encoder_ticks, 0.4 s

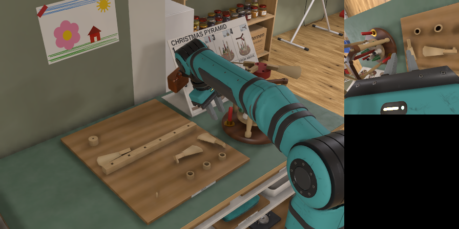R joints 36 -8 104 -23 85 -18, 425 -371 157, -25 -31 -92, 22 91 -36, 26. Camera -6 620 848, 43 -72 -55, -86 -52 0
2454,1962,3237,1781,3016,1844,26

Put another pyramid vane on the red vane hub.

2460,1972,3331,1778,2916,1881,26
